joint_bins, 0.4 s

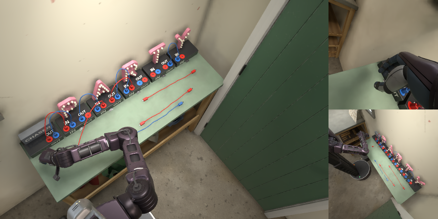R joints 55 26 -74 113 31 -72 49, 466 54 957, 4 5 -100, 84 54 6, 22, tips 13 22 105, 20 57 106, 5 57 106, -8 34 55, -18 33 49. Torso joints 744. Base. Camera -17 -42 2285, 26 -34 -90, -62 -78 11

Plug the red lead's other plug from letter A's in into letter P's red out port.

128 126 128 127 127 127 128 70 128 128 128 128 128 128 128 128 128 128 128 128 128 128 128 128 128 66 128
